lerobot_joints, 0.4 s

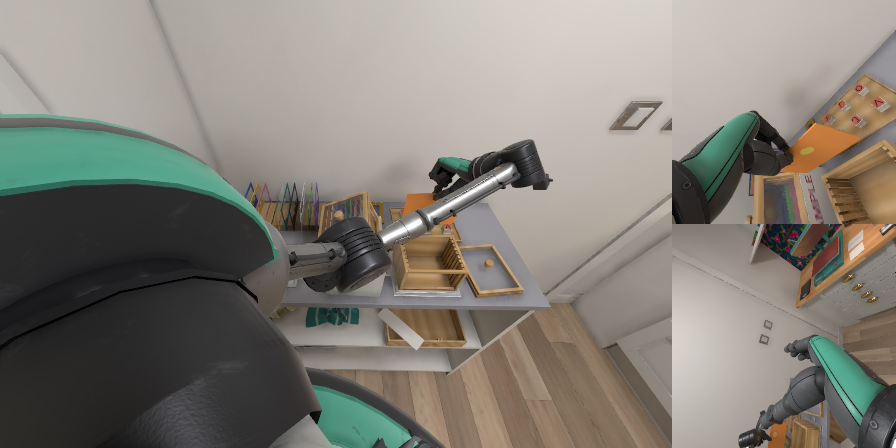R joints -2 39 48 122 -93 69 -98, 417 -384 556, 52 86 3, 82 -48 -32, 96, tips 15 -12 123, 21 106 124, 4 106 125, -13 107 122, -28 104 102. L joints 47 -1 -22 65 -35 -103 47, 589 223 264, -18 35 -92, -69 -71 -14, 0, tips 15 -41 124, 16 -53 126, 7 -44 66, -10 -41 59, -21 -40 53. Torso joints 450. Base. Head 45 46. Camera 57 56 670, 49 49 -72, 71 -71 0
{"right_j1.pos": -2.2, "right_j2.pos": 39.3, "right_j3.pos": 48.0, "right_j4.pos": 122.3, "right_j5.pos": -92.9, "right_j6.pos": 69.5, "right_j7.pos": -97.5, "right_grip.pos": 100, "right_thumb_x.pos": 14.9, "right_thumb_y.pos": -12.0, "right_thumb_z.pos": 123.1, "right_index_x.pos": 21.1, "right_index_y.pos": 105.6, "right_index_z.pos": 124.2, "right_middle_x.pos": 3.9, "right_middle_y.pos": 106.3, "right_middle_z.pos": 125.3, "right_ring_x.pos": -12.5, "right_ring_y.pos": 106.7, "right_ring_z.pos": 121.6, "right_little_x.pos": -28.1, "right_little_y.pos": 104.4, "right_little_z.pos": 102.2, "left_j1.pos": 46.7, "left_j2.pos": -1.2, "left_j3.pos": -22.5, "left_j4.pos": 65.0, "left_j5.pos": -34.6, "left_j6.pos": -102.8, "left_j7.pos": 47.0, "left_grip.pos": 0, "left_thumb_x.pos": 15.0, "left_thumb_y.pos": -40.9, "left_thumb_z.pos": 124.5, "left_index_x.pos": 16.3, "left_index_y.pos": -53.5, "left_index_z.pos": 125.7, "left_middle_x.pos": 6.7, "left_middle_y.pos": -43.9, "left_middle_z.pos": 66.3, "left_ring_x.pos": -9.5, "left_ring_y.pos": -40.7, "left_ring_z.pos": 59.1, "left_little_x.pos": -21.5, "left_little_y.pos": -40.4, "left_little_z.pos": 53.4, "t1.pos": 450.3, "forward.pos": 0.0, "left.pos": 0.0, "turn_left.pos": 0.0, "pan.pos": 45.0, "tilt.pos": 46.3}

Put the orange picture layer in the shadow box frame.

{"right_j1.pos": -2.1, "right_j2.pos": 39.4, "right_j3.pos": 48.0, "right_j4.pos": 122.3, "right_j5.pos": -92.8, "right_j6.pos": 69.5, "right_j7.pos": -97.4, "right_grip.pos": 100, "right_thumb_x.pos": 14.9, "right_thumb_y.pos": -12.0, "right_thumb_z.pos": 123.1, "right_index_x.pos": 21.1, "right_index_y.pos": 105.6, "right_index_z.pos": 124.3, "right_middle_x.pos": 3.9, "right_middle_y.pos": 106.3, "right_middle_z.pos": 125.3, "right_ring_x.pos": -12.6, "right_ring_y.pos": 106.7, "right_ring_z.pos": 121.6, "right_little_x.pos": -28.2, "right_little_y.pos": 104.3, "right_little_z.pos": 102.2, "left_j1.pos": 47.7, "left_j2.pos": -1.3, "left_j3.pos": -29.8, "left_j4.pos": 59.0, "left_j5.pos": -28.8, "left_j6.pos": -102.7, "left_j7.pos": 55.6, "left_grip.pos": 0, "left_thumb_x.pos": 16.0, "left_thumb_y.pos": -48.2, "left_thumb_z.pos": 122.2, "left_index_x.pos": 17.4, "left_index_y.pos": -46.5, "left_index_z.pos": 123.3, "left_middle_x.pos": 6.7, "left_middle_y.pos": -43.9, "left_middle_z.pos": 66.2, "left_ring_x.pos": -9.6, "left_ring_y.pos": -40.8, "left_ring_z.pos": 59.1, "left_little_x.pos": -21.3, "left_little_y.pos": -40.4, "left_little_z.pos": 53.3, "t1.pos": 449.6, "forward.pos": 0.0, "left.pos": 0.0, "turn_left.pos": 0.0, "pan.pos": 45.0, "tilt.pos": 46.3}
